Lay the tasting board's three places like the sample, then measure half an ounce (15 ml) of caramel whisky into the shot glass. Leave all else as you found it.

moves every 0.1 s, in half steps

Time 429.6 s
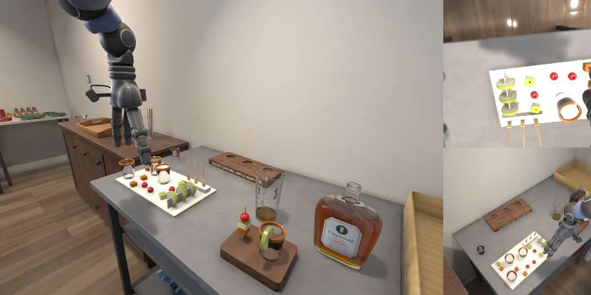C519 R442546379500600499435501576152t500408677i515590678m485590678e504442288

R498498500
R498498498
hold
B500501500
R500498498
R501498496 B500502499
B500503499
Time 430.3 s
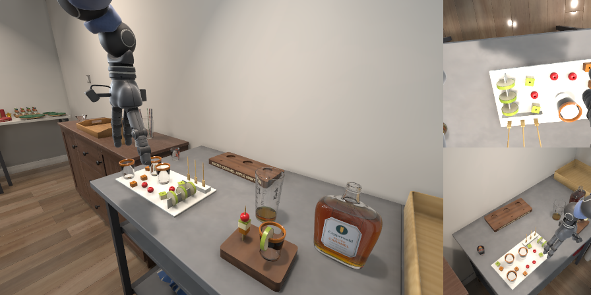C519 R442546379500600499436501576152t500408677i515590678m485590678e504442288

R499498496
R499498496 B500503499
R501498492 B500504498
R501498494500498500500 B500504498
R501500494 B500504499
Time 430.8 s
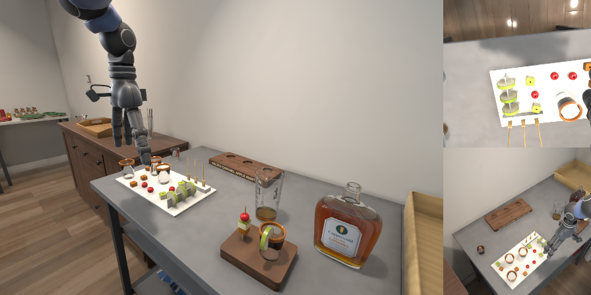C519 R442546379500600500436500576152t500408677i515590678m485590678e504442288

R501498492 B500505499
R501498492 B500506498
R502498490 B500506498
R502500490 B500506498
R504498490 B500506498
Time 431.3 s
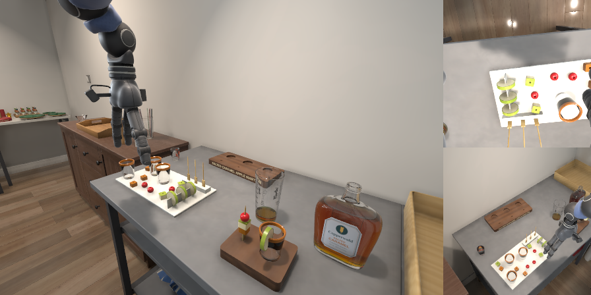C519 R442546379500600499436500577152t500408677i515590678m485590678e504442288

R504498490500498500500 B500507498
R504498490 B500507497
R502498488 B500508497
R504498488 B500508497
R504498488 B500509497
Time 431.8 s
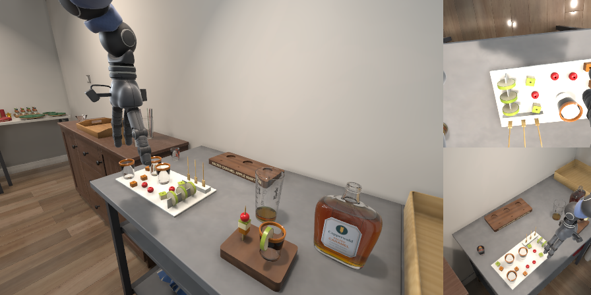C519 R442546379500600500436500577152t500408677i515590678m485590678e505441288

R504498488500498500500 B500509497
R504498486 B500509497
R504498485 B500510497
R504498485500498500500 B500510497
R504498486 B500510497
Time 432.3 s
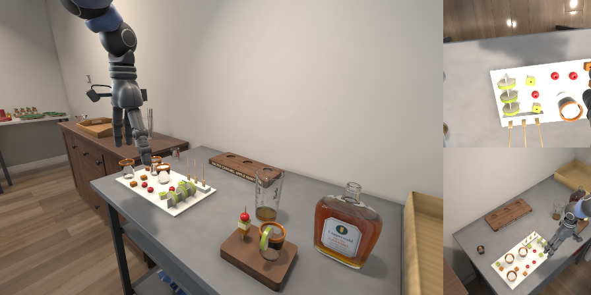C519 R442546379500600500436500576152t500408677i515590678m485590678e505441288

R504498485 B500511496
R504498485e506494489 B500512496
R504498485500498498500e506494487 B499512496
R506498485e510498489 B499512496
R507498483500498500500e514502490 B500512496
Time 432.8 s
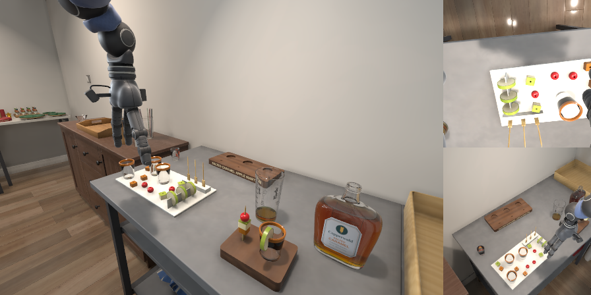C519 R442546378501600500436500577152t500408677i515590678m485590678e504440288

R507498483 B500512496
R507500483498498500500 B500513496
R507498481 B500514496
R505498481500498500500 B500514495
R507498483500498500500 B500513495
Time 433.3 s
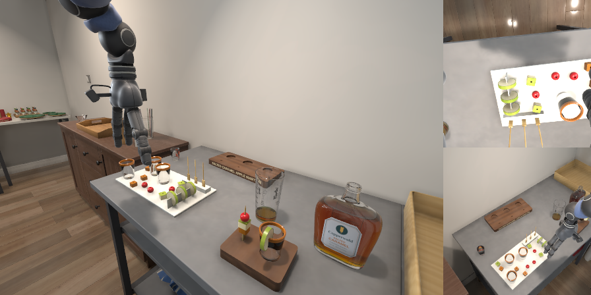C519 R442546378500600500436500576152t500408677i515590678m485590678e504440288

R509498481 B500514495
R507498479500498500500 B500515495
R507500481 B500515495
R507498481498498500500 B500515495
R507498479498498500500 B500515495
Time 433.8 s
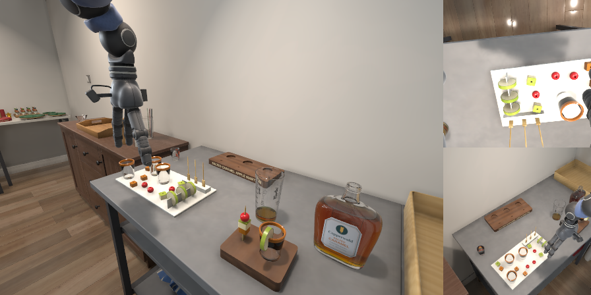C519 R443546378500600500436500577152t500408677i515590678m485590678e504440288

R507498481500498500500e509496481 B500515495
R509498481500498500500 B500516495
R509498479 B500516495
R507500479500498500500 B500516495
R510500477500498500500 B500517494
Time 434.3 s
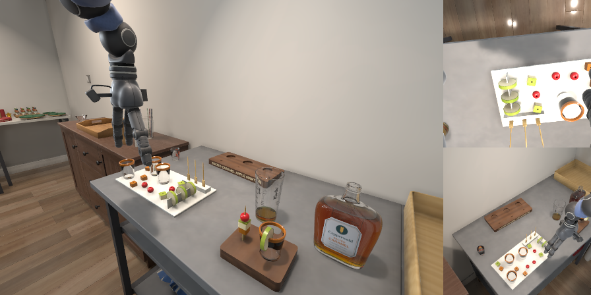C519 R443546378500600500436500577152t500408677i515590678m485590678e503439286

R508498477 B500517494
R507498479498498498500 B500517494
R509498479 B500517495
R509498479500496500500 B500517494
R510498477 B499517494
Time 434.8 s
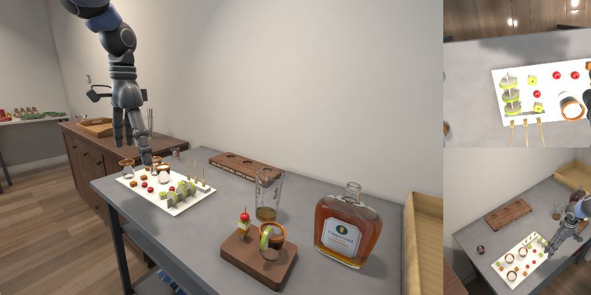C519 R443546378500600500436500577152t500408677i515590678m485590678e502439286

R510498475 B499517494
R508498477498498500500 B500518494
R508498477e507496479 B500518494
R509500479500498500500 B500518494
R510498475500498500500 B500518494
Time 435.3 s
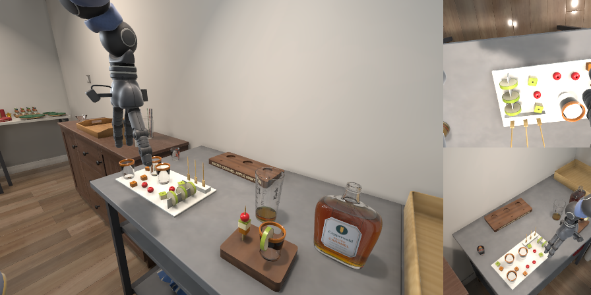C519 R443546378500600500436500577152t500408677i515590678m485590678e500439284

R510498475500498500500 B500518494
R510498477500498500500 B500518494
R510498477500496498500 B500518494
R510498477 B500518494
R508498477498498500500 B500519494
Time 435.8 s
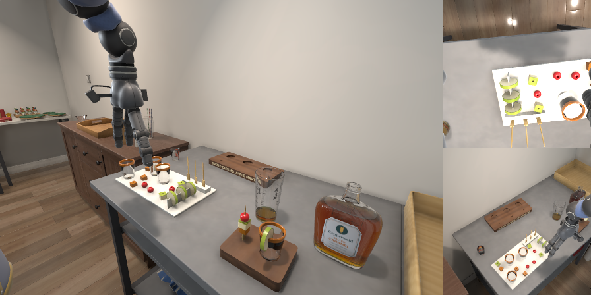C519 R443546377500600500436500576152t500408677i515590678m485590678e498439283

R510498475498498500500 B500519494
R510500477e508500473 B500518494
R510498475500498500500e509498471 B500518494
R510498475500498500500 B500519494
R510498475500496500500 B500519494
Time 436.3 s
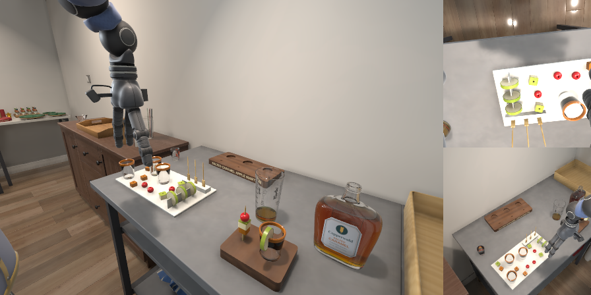C519 R444546377500600500436500577152t500408677i515590678m485590678e495439281

R510500477 B500519493
R510496477 B500518493
R510498475498498500500 B500518494
R510498475 B500519494
R510498477500498500500 B500519494
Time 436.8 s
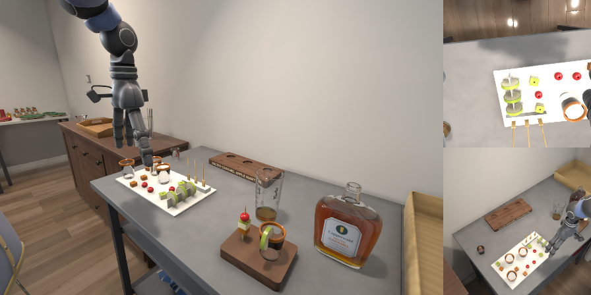C519 R444546377500600500436500577152t500408677i515590678m485590678e492440279

R510498477500498500500 B500518494
R510498475500496500500e503500470 B500518494
R510498475e501498470 B500518494
R508498477e502502472 B500518494
R508498477498498498500e506506475 B500518494
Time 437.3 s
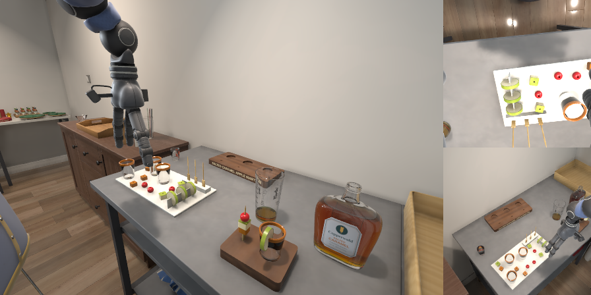C519 R444546377500600500436500577152t500408677i515590678m485590678e488440277

R510498477e506506475 B500518494
R510498477500496500500e507506471 B500518494
R510498477 B499518494
R510498477500498500500 B499518494
R507498479 B500518494
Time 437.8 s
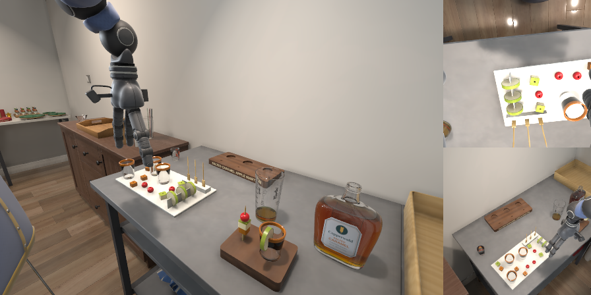C519 R444546376500600500436500577152t500408677i515590678m485590678e484442274

R507498479498498500500 B500517494
R509500479 B500517494
R510498477500498500500 B500517494
R510498477500498498500 B500517494
R509498479 B500516495
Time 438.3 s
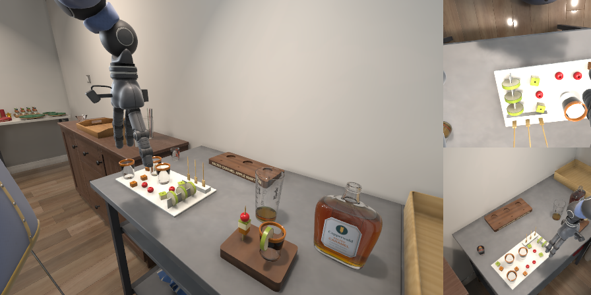C519 R444546376500600500436500577152t500408677i515590678m485590678e479443273

R507498481498498500500 B500516495
R507498481498496500500e498502471 B500516495
R507498481 B500516495
R507496481500498500500 B500516495
R507498481500498500500 B500516495
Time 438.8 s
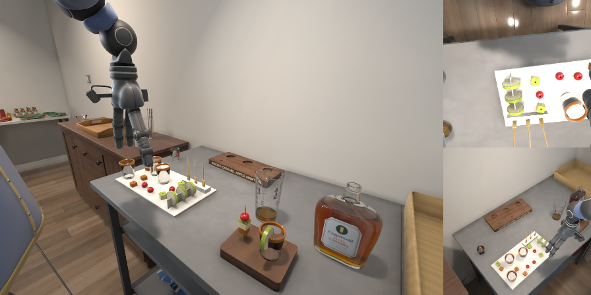C519 R444546376500600500436500577152t500408677i515590678m485590678e474444271

R509498481 B500515495
R509498481 B500514495
R507498481500498500500 B500514495
R505498481 B500515495
R507498483 B500514495
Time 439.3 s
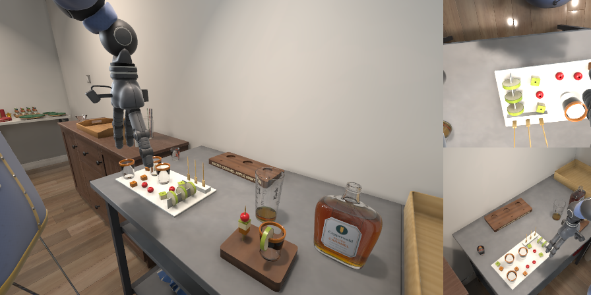C519 R444546376500600500436500577152t500408677i515590678m485590678e470446269

R506498485498498500500 B500514495
R507498483e496502477 B500513495
R504498485 B500513496
R505498483500498498500 B500513496
R506498485 B500513496
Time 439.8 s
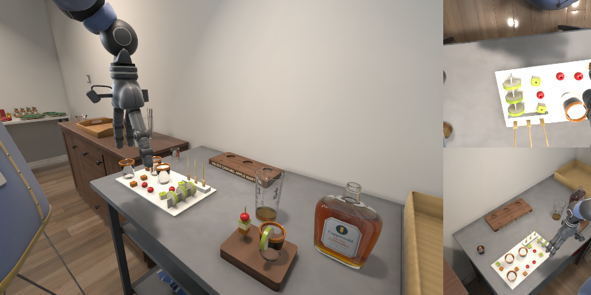C519 R444546376500600500436500577152t500408677i515590678m485590678e465446269

R506498487 B500512496
R506498487500498500500 B499512496
R504498485 B499511496
R504496486 B500511496
R504498486 B500511496
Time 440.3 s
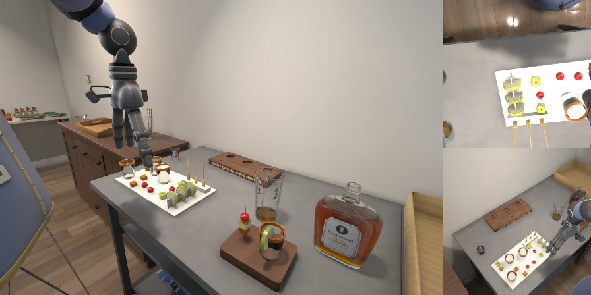C519 R444546375500600500436500577152t500408677i515590678m485590678e461448267

R506498489498498500500 B500510497
R504498488 B500510497
R504498488 B500510497
R502498490 B500509497
R502498490500498500500 B500508497
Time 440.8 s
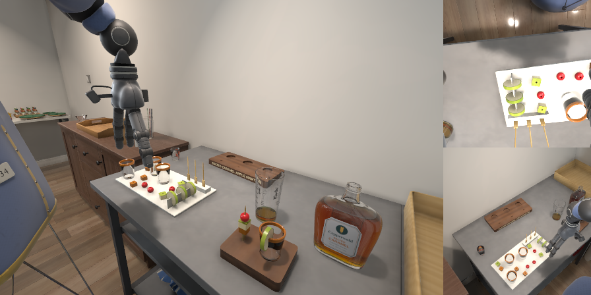C519 R444546376500600499436501577152t500408677i515590678m485590678e458449267

R504498488e495504481 B500508497
R504498490 B500508497
R501496492 B500508498
R501498492 B500507498
R501498492 B500507498
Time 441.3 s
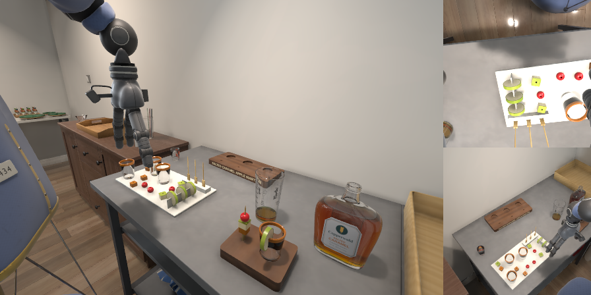C519 R444546376500600500436500577152t500408677i515590678m485590678e455450267

R501498492500498500500 B500506498
R501498494 B500506498
R501498494 B500506498
R501498494 B500505498
R501498496 B500504498
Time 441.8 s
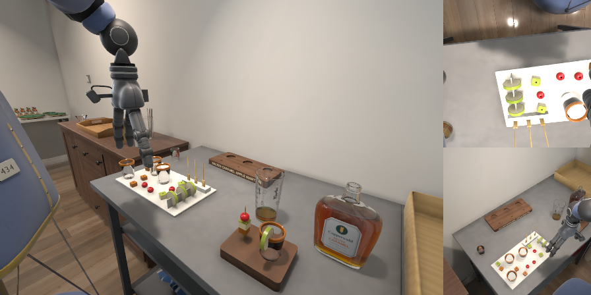C519 R444546376500600500436500577152t500408677i515590678m485590678e453451266

R501498494 B500504498
B500504499
R498498498 B500503499
R498498498 B500503499
R498498498500498498500
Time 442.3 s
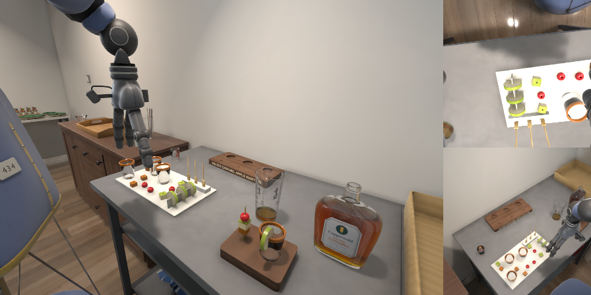C519 R444546375500600500436500577152t500408677i515590678m485590678e451451266

R498498500 B500502500
hold
R498498500 B500501499
hold
hold
